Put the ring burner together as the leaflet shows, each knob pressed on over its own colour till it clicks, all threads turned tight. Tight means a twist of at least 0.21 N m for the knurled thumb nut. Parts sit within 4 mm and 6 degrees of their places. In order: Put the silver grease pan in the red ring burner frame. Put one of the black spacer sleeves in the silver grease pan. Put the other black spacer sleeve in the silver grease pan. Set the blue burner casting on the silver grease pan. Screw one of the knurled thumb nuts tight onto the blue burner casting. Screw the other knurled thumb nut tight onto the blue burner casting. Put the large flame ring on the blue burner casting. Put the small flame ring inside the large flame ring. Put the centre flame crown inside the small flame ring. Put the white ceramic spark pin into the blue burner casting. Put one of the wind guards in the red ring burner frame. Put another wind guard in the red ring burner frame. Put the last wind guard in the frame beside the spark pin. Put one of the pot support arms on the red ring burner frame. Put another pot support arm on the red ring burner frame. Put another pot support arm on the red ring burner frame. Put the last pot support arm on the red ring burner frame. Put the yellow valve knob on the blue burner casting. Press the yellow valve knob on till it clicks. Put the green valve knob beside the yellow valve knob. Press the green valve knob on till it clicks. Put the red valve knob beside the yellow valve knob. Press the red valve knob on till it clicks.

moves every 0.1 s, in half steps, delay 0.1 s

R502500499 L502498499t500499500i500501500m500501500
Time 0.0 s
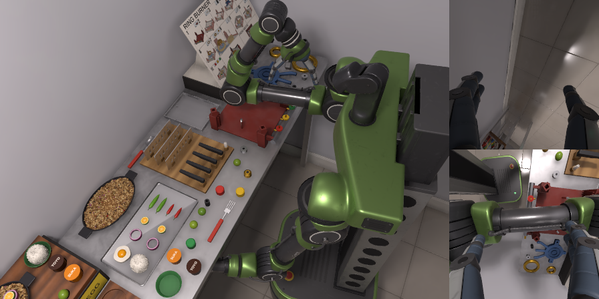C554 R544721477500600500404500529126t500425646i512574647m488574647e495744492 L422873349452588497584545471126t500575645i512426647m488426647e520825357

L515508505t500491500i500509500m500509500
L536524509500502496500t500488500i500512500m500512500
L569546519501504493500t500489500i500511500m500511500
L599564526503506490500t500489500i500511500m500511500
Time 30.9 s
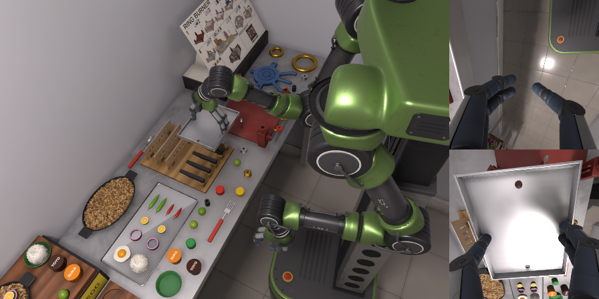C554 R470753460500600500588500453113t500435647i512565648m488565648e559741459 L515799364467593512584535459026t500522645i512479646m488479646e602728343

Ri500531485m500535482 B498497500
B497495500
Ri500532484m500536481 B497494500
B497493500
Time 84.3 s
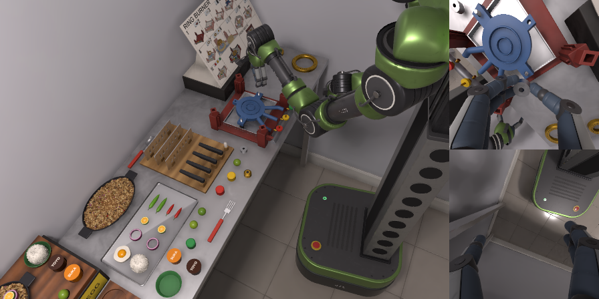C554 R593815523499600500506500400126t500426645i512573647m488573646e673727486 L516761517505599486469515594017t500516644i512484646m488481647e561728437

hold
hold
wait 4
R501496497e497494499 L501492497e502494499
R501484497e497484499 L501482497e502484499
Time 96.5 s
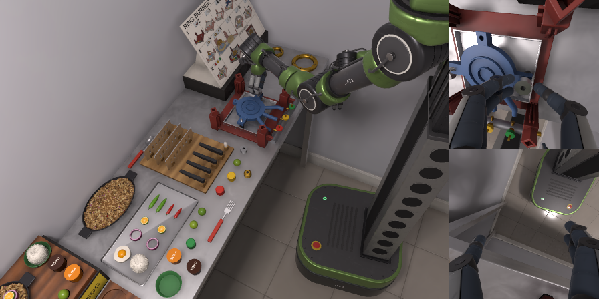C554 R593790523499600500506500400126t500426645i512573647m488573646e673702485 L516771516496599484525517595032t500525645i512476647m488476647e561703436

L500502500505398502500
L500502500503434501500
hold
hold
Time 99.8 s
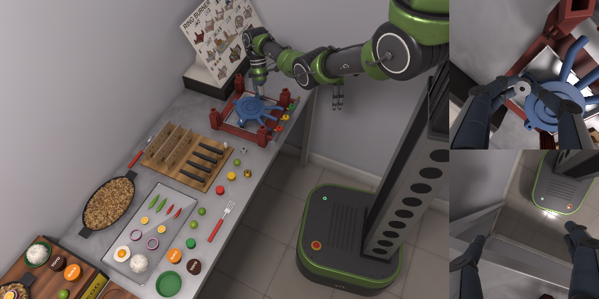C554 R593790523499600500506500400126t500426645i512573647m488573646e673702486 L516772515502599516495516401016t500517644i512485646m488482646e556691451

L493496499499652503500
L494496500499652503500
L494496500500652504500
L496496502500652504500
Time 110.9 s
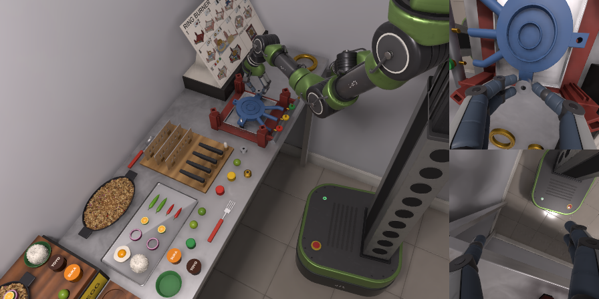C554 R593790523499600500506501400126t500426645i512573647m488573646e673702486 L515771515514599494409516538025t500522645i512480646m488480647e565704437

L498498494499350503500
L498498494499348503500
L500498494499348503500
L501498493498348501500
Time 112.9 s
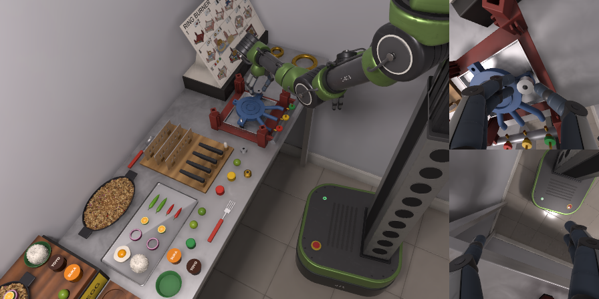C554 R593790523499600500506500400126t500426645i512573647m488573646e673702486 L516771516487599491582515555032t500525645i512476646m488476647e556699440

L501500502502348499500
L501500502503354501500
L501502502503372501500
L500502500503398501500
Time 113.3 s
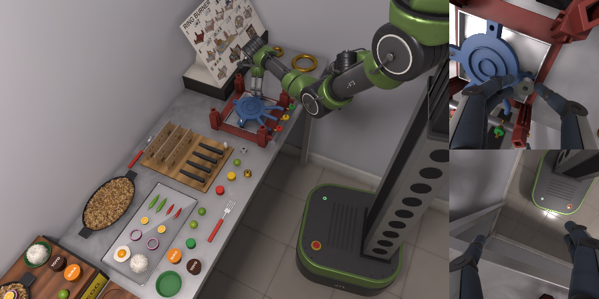C554 R593790523499600500506500400126t500426645i512573647m488573646e673702485 L515772516499599484505516599032t500525645i512476646m488476647e562704435

L501500502503434501500
L500500500
hold
hold
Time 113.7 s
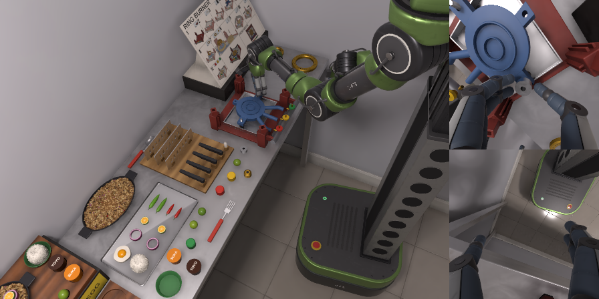C554 R593790523499600500506500400126t500426645i512573647m488573646e673702486 L515772516504599486470515594032t500525645i512476646m488476647e563705434

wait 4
L503500497
hold
hold
L501500497
hold
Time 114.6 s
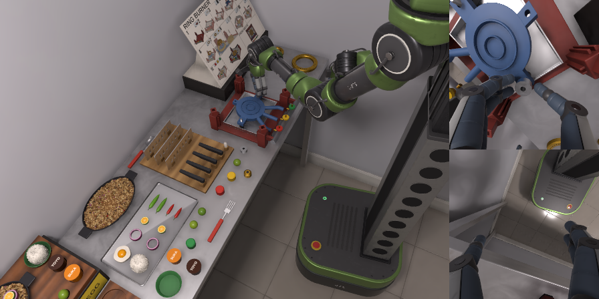C554 R593790523499600500506500400126t500426645i512573647m488573646e673702486 L515773516504599486469515594032t500525645i512476646m488476647e563705434

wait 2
Lt500495500i500504500m500506500
hold
Li500504500
Lt500495500i500504500m500506499
Lt500501500i500504500m500506499
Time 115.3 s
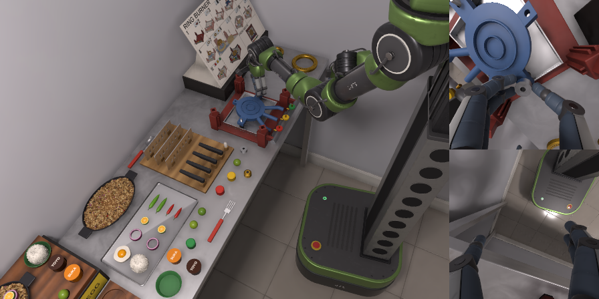C554 R593790523499600500506500400126t500426645i512573647m488573646e673702486 L515773516504599486469515594023t500521645i512481646m488481647e563705434

L501498497500506500500t500501500i500504500m500501500
L503498497500528500500i500504500
L504498498500556500500i500504500
L504498498500592500500t500499500i500501500m500502500
L504500498500620500500t500491497i500505498m500508497
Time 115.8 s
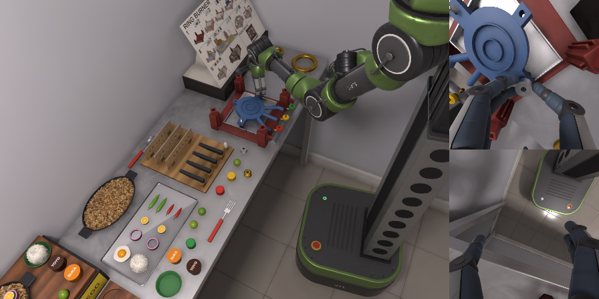C554 R593790523499600500506501400126t500426645i512573647m488573646e673702486 L515772516502599485481515597022t500522646i512484647m488482647e563705434

L506498498502640499500t500483493i500511495m500513495
L504498498502648499500t500477490i500516493m500517493
L506498498502652499500t500477490
L505496496502652499500m500516493
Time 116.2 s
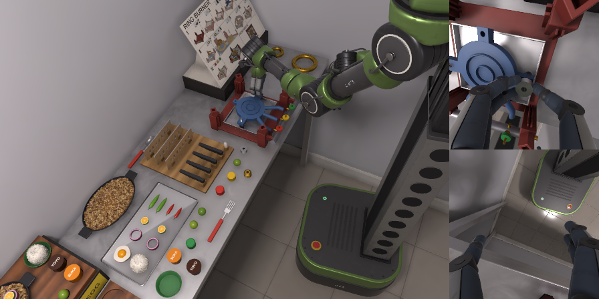C554 R593790523499600500506500400126t500426645i512573647m488573646e673702486 L516773516491599487556516581017t500520644i512487645m488485646e558701438

L505496496501652497500t500479491
L502496495501652497500
L502496495499652498500
L501496493499652498500
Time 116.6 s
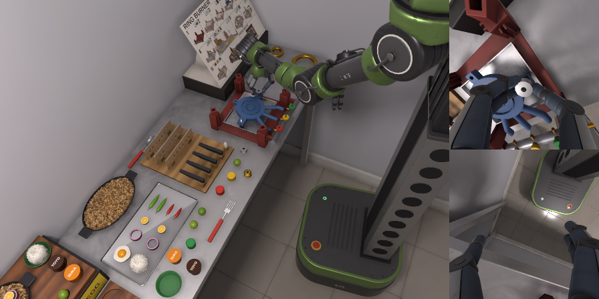C554 R593790523499600500506501400126t500426645i512573647m488573646e673702486 L516773516484599499598516514016t500519644i512487645m488485646e554694445

L501496493499652498500
L500496494497652499500
L500496494498652501500
L500496494498652501500
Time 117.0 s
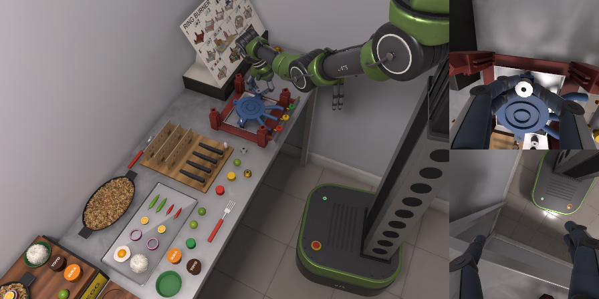C554 R593790523499600500506501400126t500426645i512573647m488573646e673702486 L516773516488599510582515446016t500519644i512487645m488485646e552689450

L498496494498652501500
L498496494498652501500
L496496495499652503500t500484494i500510496m500512495
L496496495499652503500t500483494i500511496
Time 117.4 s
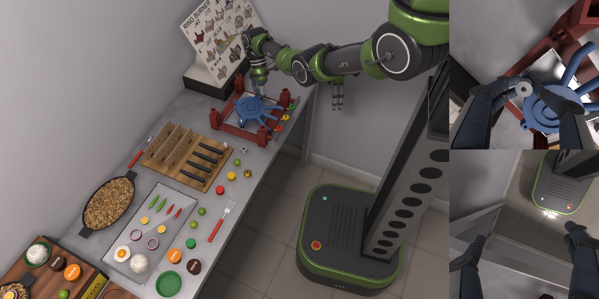C554 R593790523499600500506500400126t500426645i512573647m488573646e673702486 L516773516499599516516516402016t500519644i512487645m488485646e555688453

L497496497499652503500t500485494i500510496
L497496497499652503500t500485495i500510496m500511496
L495496498499652503500
L497496499501652502500
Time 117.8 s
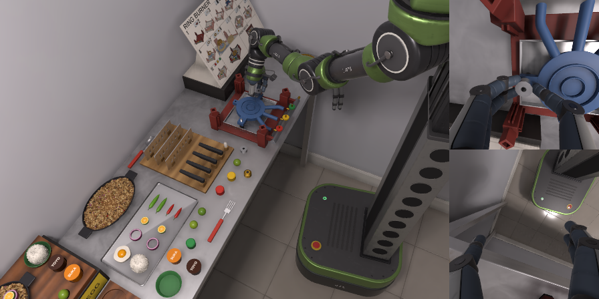C554 R593790523499600500506500400126t500426645i512573647m488573646e673702486 L516773516512599511431516429017t500519644i512486646m488485646e561696447

L497498499501652502500
L498498501502652504500t500486495
L498498501502652504500
L500498500502648504500
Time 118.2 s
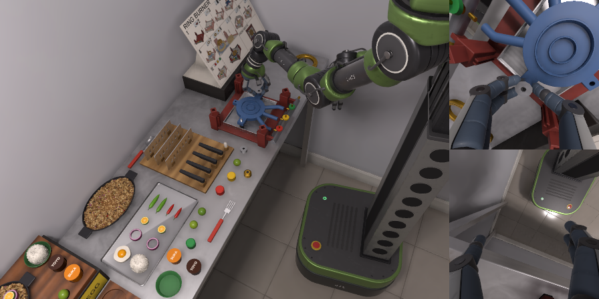C554 R593790523499600500506500400126t500426645i512573647m488573646e673702485 L516773516517599500402517493017t500519645i512486646m488485646e563701441

L500498500503628503500
L500496500503602503500
L500496500503566501500
hold
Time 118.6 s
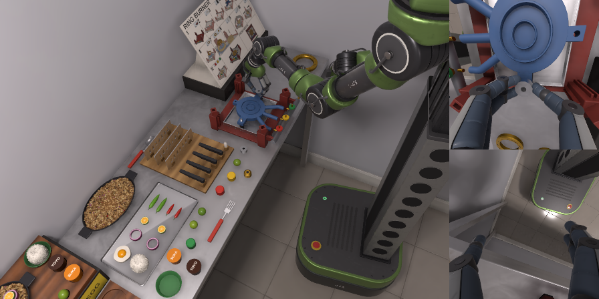C554 R593790523499600500506500400126t500426645i512573647m488573646e673702485 L516773516511599490425515565017t500519645i512486646m488485646e565705435

hold
Lt500485494i500511496m500513495
Lt500483493i500513495m500515494
Lt500481492i500515494m500517493
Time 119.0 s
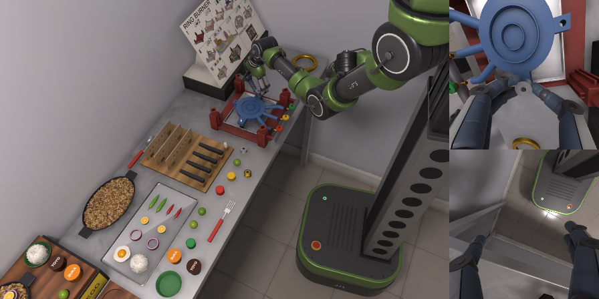C554 R593790523499600500506501400126t500426645i512573647m488573646e673702486 L516773516510599489432515572017t500519644i512486646m488485646e564705435

Li500514494m500516493
Lt500492497i500507497m500507497
Lt500501500i500499500m500499500
L499494498500480500500t500502500i500498500m500498500
L498492496500450500500t500503500i500497500m500498500
L500492496498412501500t500504500i500497500m500497500
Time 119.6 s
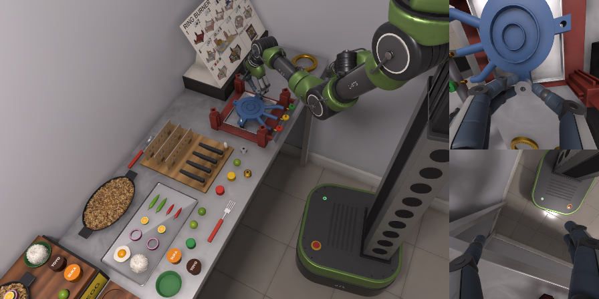C554 R593790523499600500506500400126t500426645i512573647m488573646e673702486 L515773516511599490426515566022t500521645i512483646m488481647e564705435

L502494495498380501500t500504500i500497500
L502496495498360501500t500502500m500498500
L500498496499348503500i500496500m500497500
L500498496499344503500i500496500m500497500
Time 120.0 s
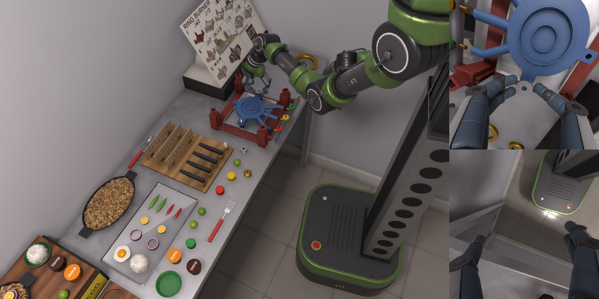C554 R593790523499600500506501400126t500426645i512573647m488573646e673702486 L516772515516599499401517503028t500524645i512480646m488479647e564702440

L500498496499342503500t500500501
L500496496499342503500m500498500
L502498495499342503500t500501501
L502496495498342501500i500499500
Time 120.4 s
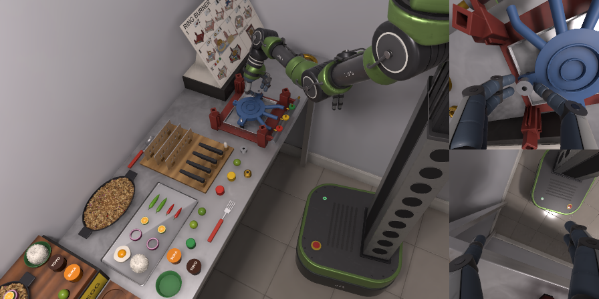C554 R593790523499600500506500400126t500426645i512573647m488573646e673702486 L516772516511599512434516427031t500525645i512477646m488476647e560696447

L502498495498342501500
L502496495496342500500
L503498497496342500500
L503496497497342499500
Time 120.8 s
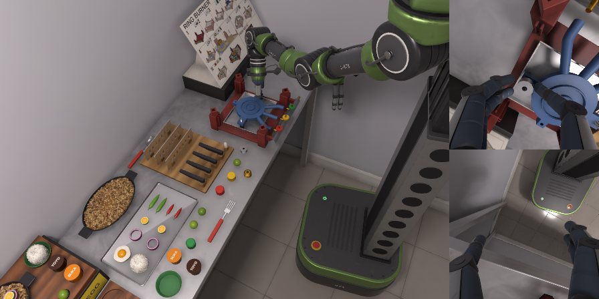C554 R593790523499600500506501400126t500426645i512573647m488573646e673702486 L516772516499599516513516402032t500525646i512476646m488476647e555689452

L503498497497340499500
L503498497497340499500
L504498498497342499500
L504498498499342498500
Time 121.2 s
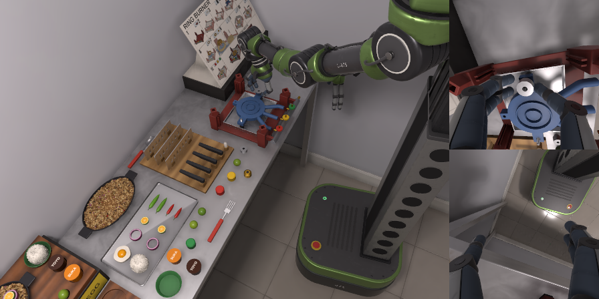C554 R593790523499600500506500400126t500426645i512573647m488573646e673702486 L516772516487599508583515447032t500525646i512476646m488476647e552689451

L504498498499342498500
L504498498501342497500
L504500498501342497500
L504502498501358497500
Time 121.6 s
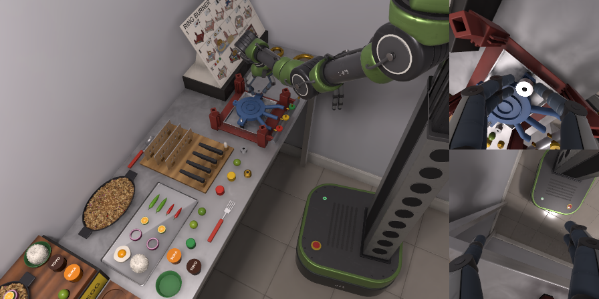C554 R593790523499600500506500400126t500426645i512573647m488573646e673702486 L516772516485599495595516528032t500525646i512476646m488476647e554696444

L504502498501382497500
L504502498502420499500
hold
hold
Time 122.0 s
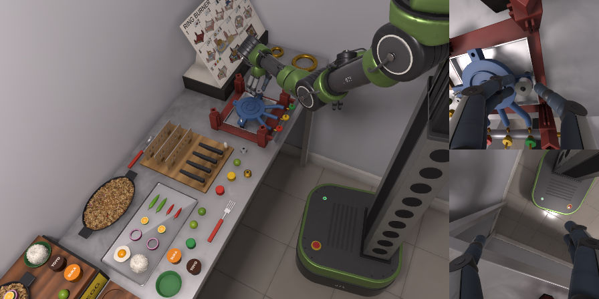C554 R593790523499600500506500400126t500426645i512573647m488573646e673702485 L516773516490599489569515571032t500525646i512476646m488476647e557699440

L501500497500494500500
hold
L501498497
Lt500498500i500501500m500502500
Lt500494500i500504500m500505500
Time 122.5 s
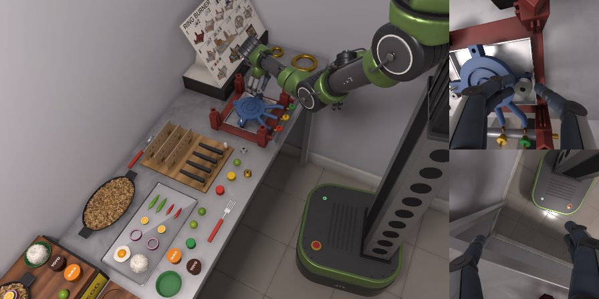C554 R593790523499600500506500400126t500426645i512573647m488573646e673702486 L516773516490599489566515574032t500525646i512476646m488476647e557700439

hold
Lt500494500i500504500m500505500
Lt500494500i500504500m500505500
Lt500500499i500504501m500505500
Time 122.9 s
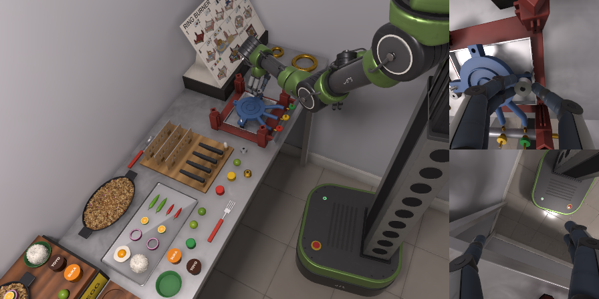C554 R593790523499600500506500400126t500426645i512573647m488573646e673702486 L516773516490599489566515574021t500519646i512481646m488481647e557700439

Li500504501m500501500
L501498497500518500500t500497499i500501500m500502499
L503498497500542500500t500487496i500506497m500508497
L503498497500574500500t500479492i500512495m500515495
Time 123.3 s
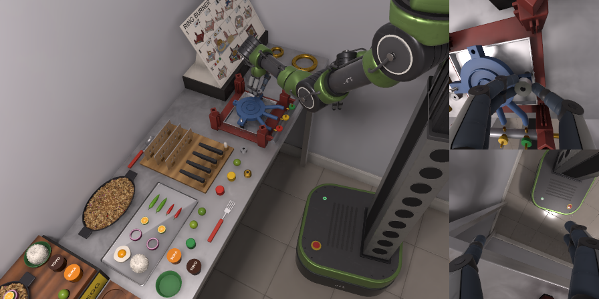C554 R593790523499600500506501400126t500426645i512573647m488573646e673702486 L516773516490599489571515568019t500519645i512483647m488482647e557700440

L502498495501600502500t500475489i500516493m500519493
L501498493500620500500
L501498493502630499500
L500498494500634500500
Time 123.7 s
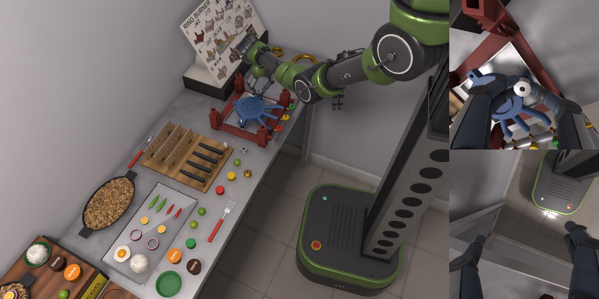C554 R593790523499600500506500400126t500426645i512573647m488573646e673702486 L517773516485599497597515517016t500517645i512484646m488484647e554695444

L500498494500634500500
L498496494500634500500
L498498494499634498500
L496498495497636499500
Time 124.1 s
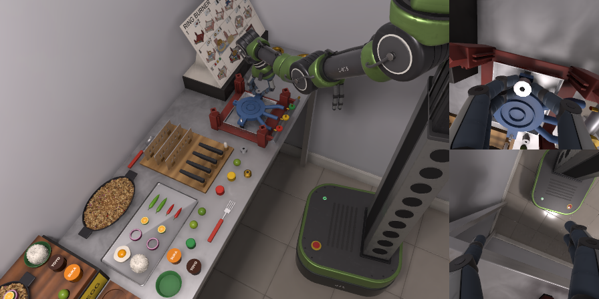C554 R593790523499600500506501400126t500426645i512573647m488573646e673702486 L517773516486599508589516456016t500517645i512484646m488484647e553691449

L496498495498636501500
L497496497498622501500
L497496497500600500500
L497496497500568500500
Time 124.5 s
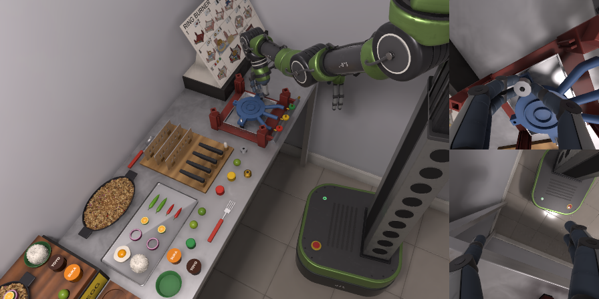C554 R593790523499600500506501400126t500426645i512573647m488573646e673702486 L516773515495599514540515409016t500517645i512484646m488484647e553688452

L499498498500540500500
hold
hold
L499496498501502502500
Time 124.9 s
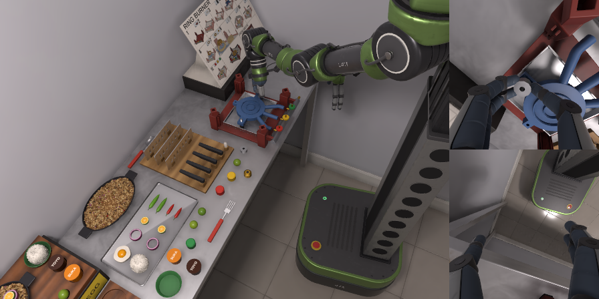C554 R593790523499600500506500400126t500426645i512573647m488573646e673702486 L516773515499599515518515403016t500517645i512484646m488484647e554688453

hold
hold
hold
L500498500501522502500
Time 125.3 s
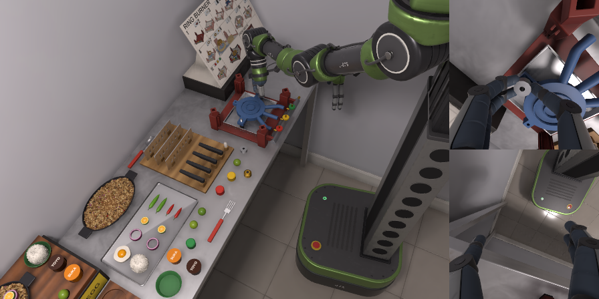C554 R593790523499600500506500400126t500426645i512573647m488573646e673702486 L516773515498599515517515403016t500517645i512484646m488484647e555688453

L500498500501548502500t500468482i500523489m500526487
L500498500502578499500t500463476i500528485m500531483
L500496500502596499500t500462476i500529485
L500496500500596500500m500532483
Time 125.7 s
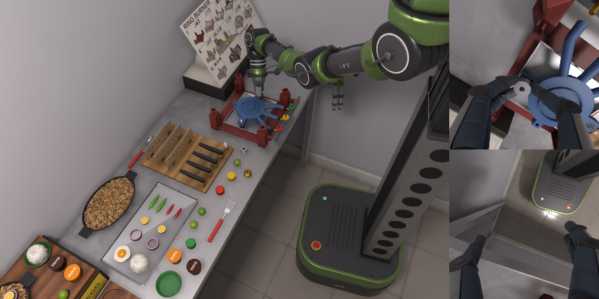C554 R593790523499600500506501400126t500426645i512573647m488573646e673702486 L516773515502599515491515402015t500516644i512484646m488484646e556690452

L500496500501584502500
L502496499501566502500
L502496499501550502500
L504496498500532500500
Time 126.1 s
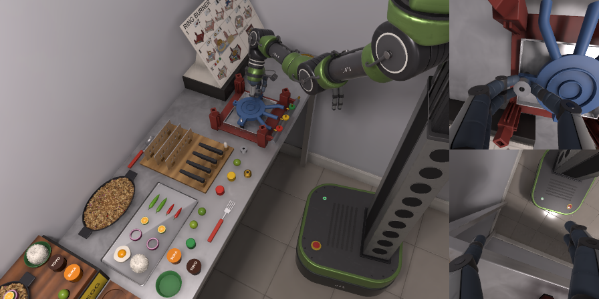C554 R593790523499600500506500400126t500426645i512573647m488573646e673702486 L516773515508599513448515416015t500516644i512484646m488484646e559694449

hold
L504496498
hold
hold
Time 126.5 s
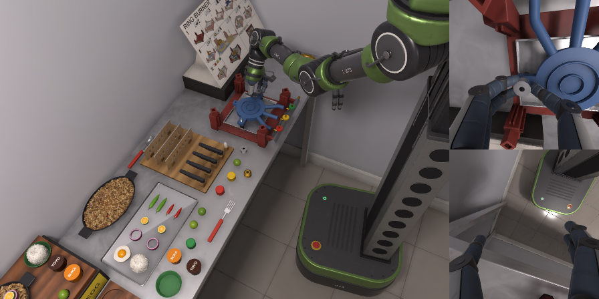C554 R593790523499600500506500400126t500426645i512573647m488573646e673702486 L515773515509599512442515420015t500516644i512485646m488484646e560695448

hold
L504496498502524499500
L504496498502550499500
L504496498502582499500
L502496499500604500500
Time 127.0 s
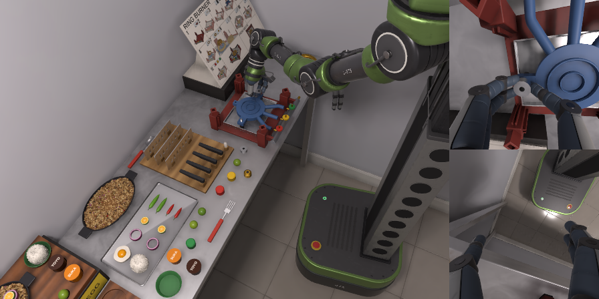C554 R593790523499600500506500400126t500426645i512573647m488573646e673702486 L515773515511599511431516429015t500516644i512485646m488484646e561697446

L502496499501618502500
L502496499501624502500
L504496498501628502500
L504496498501626502500
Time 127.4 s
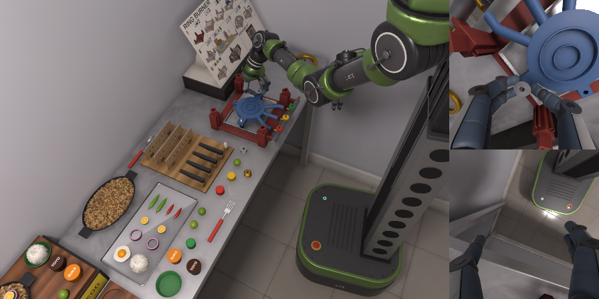C554 R593790523499600500506500400126t500426645i512573647m488573646e673702485 L515773516516599502403516483015t500516644i512485646m488484646e564701441

L504496498501610502500
L503496497503588501500
L503496497502568499500
L502496495502552499500
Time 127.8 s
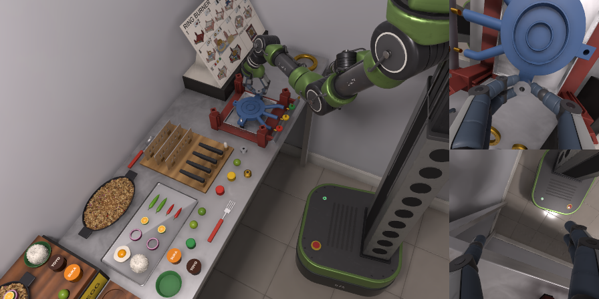C554 R593790523499600500506500400126t500426645i512573647m488573646e673702486 L515773516514599494407515534015t500516644i512485646m488484646e565704437

L502496495500534500500
hold
L502496495500510500500
hold
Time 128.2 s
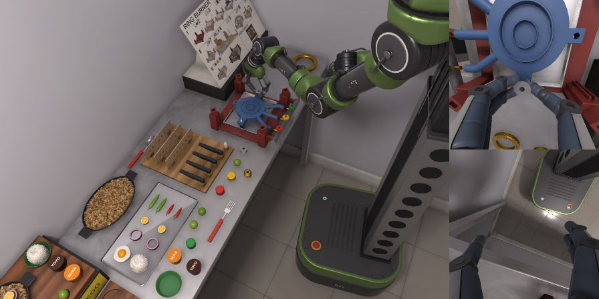C554 R593790523499600500506500400126t500426645i512573647m488573646e673702486 L515773516513599492416515553015t500516644i512485646m488484646e565704436

hold
Lt500464478i500529484
Lt500471485i500523489m500525488
Lt500490496i500508497m500509497
L501494493500498500500t500501500i500499500m500499500
L501492493500480500500t500502500i500498500m500498500
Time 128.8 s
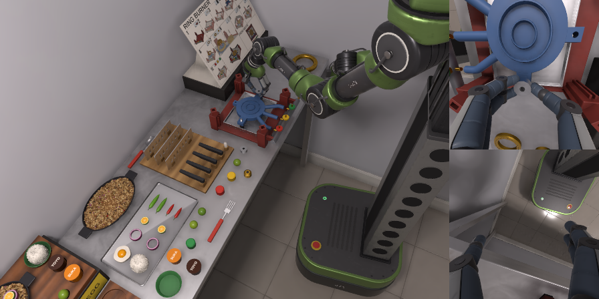C554 R593790523499600500506500400126t500426645i512573647m488573646e673702486 L515773516513599492417515554017t500517645i512484646m488484646e565705436

L500490494500454500500t500502500i500497500m500497500
L500490494500422500500t500502500i500496500m500496500
L500494496500398500500t500504500i500494501m500495500
L500498496500382500500t500505500m500495500
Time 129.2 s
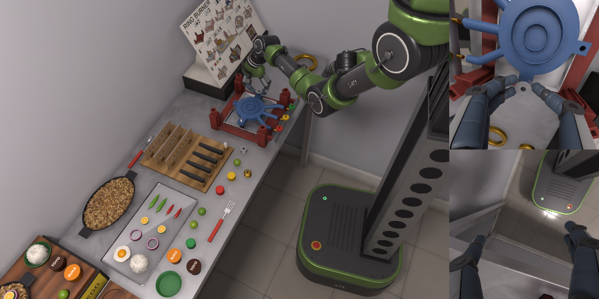C554 R593790523499600500506501400126t500426645i512573647m488573646e673702486 L515772515515599496406515530024t500521645i512481646m488479647e565704437

L500502496499380503500m500497500
L498502496499392503500t500502500i500498500
L498502496499414503500
L499500498501444502500
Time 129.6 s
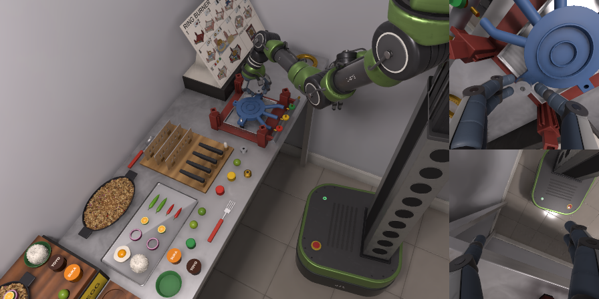C554 R593790523499600500506500400126t500426645i512573647m488573646e673702486 L515773515514599505406515469032t500526645i512477647m488476647e563701442

hold
hold
hold
hold
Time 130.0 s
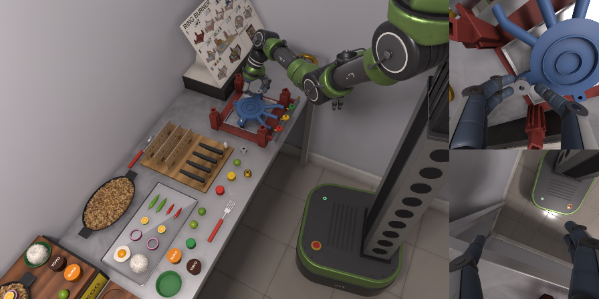C554 R593790523499600500506500400126t500426645i512573647m488573646e673702486 L515773515512599507413514453032t500526645i512476647m488476647e562699444

hold
Lt500497500i500504500m500505500
Lt500496500i500505500
Lt500496500i500505500m500505500
Lt500496500i500505500m500506500
Lt500496501i500500499m500506500
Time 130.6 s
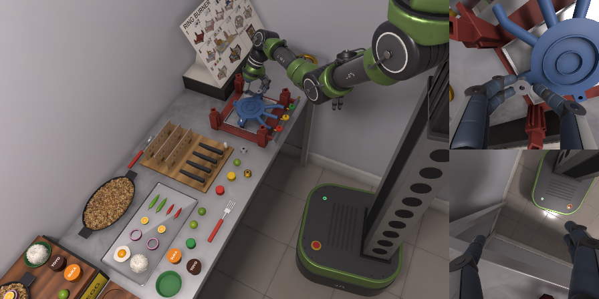C554 R593790523499600500506500400126t500426645i512573647m488573646e673702486 L515773515513599507413515453025t500522645i512479647m488480647e562699444

L501498497500504500500t500496501i500500499m500506500
L500498496500518500500t500495500m500500499
L500498496500532500500t500492497i500508498m500507497
L501500497500542500500t500478488i500520493m500520491
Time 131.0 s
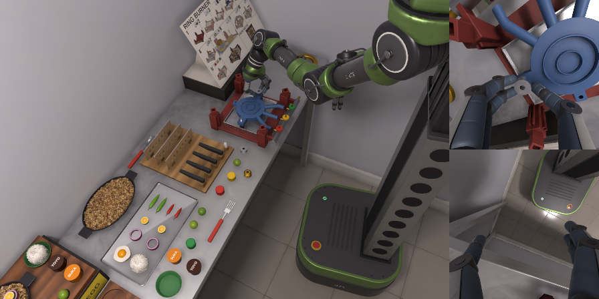C554 R593790523499600500506500400126t500426645i512573647m488573646e673702486 L515773516513599507412515455021t500519646i512479646m488483648e562699444

L501498497500544500500t500466478i500531486m500531484
L503498497500540500500t500464476i500531485m500534482
L503496497500534500500
Lt500466478
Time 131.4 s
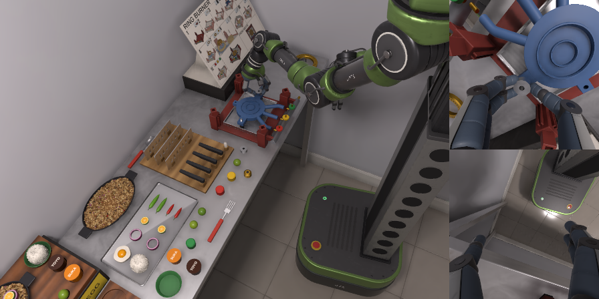C554 R593790523499600500506500400126t500426645i512573647m488573646e673702486 L515773516514599503404515478015t500515644i512483646m488484646e563701442

L502496495500514500500m500532483
hold
hold
hold
